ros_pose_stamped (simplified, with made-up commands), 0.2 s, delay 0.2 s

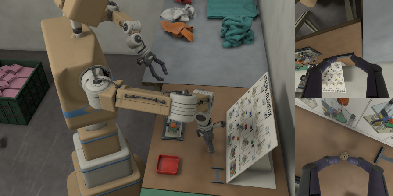R 443 -349 21, 17 -2 -98, -16 -99 0, 17, tips 0 -17 130, 0 16 130. L 409 112 108, 46 -46 -76, 71 71 0, 35, tips 0 26 146, 0 -25 147. Base. Camera -66 -1200 1196, 21 72 -66, 94 -33 -7
right_pose: {position: {x: 0.4429, y: -0.3489, z: 0.0211}, orientation: {x: 0.993, y: -0.080, z: 0.087, w: 0.005}}
right_gripper: {position: 0.0171}
right_thumb: {thumb_x: 0.0000, thumb_y: -0.0174, thumb_z: 0.1301}
right_index: {index_x: 0.0000, index_y: 0.0163, index_z: 0.1305}
left_pose: {position: {x: 0.4087, y: 0.1119, z: 0.1081}, orientation: {x: 0.360, y: 0.867, z: -0.131, w: 0.319}}
left_gripper: {position: 0.0346}
left_thumb: {thumb_x: 0.0000, thumb_y: 0.0259, thumb_z: 0.1460}
left_index: {index_x: 0.0000, index_y: -0.0253, index_z: 0.1469}
base: {forward: 0.0000, left: 0.0000, turn_left: 0.000}

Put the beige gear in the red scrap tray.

right_pose: {position: {x: 0.4403, y: -0.3511, z: 0.0056}, orientation: {x: 0.993, y: -0.080, z: 0.087, w: 0.005}}
right_gripper: {position: 0.0169}
right_thumb: {thumb_x: 0.0000, thumb_y: -0.0166, thumb_z: 0.1297}
right_index: {index_x: 0.0000, index_y: 0.0166, index_z: 0.1302}
left_pose: {position: {x: 0.4087, y: 0.1120, z: 0.1081}, orientation: {x: 0.360, y: 0.867, z: -0.131, w: 0.319}}
left_gripper: {position: 0.0344}
left_thumb: {thumb_x: 0.0000, thumb_y: 0.0260, thumb_z: 0.1459}
left_index: {index_x: 0.0000, index_y: -0.0254, index_z: 0.1468}
base: {forward: 0.0002, left: 0.0000, turn_left: 0.000}
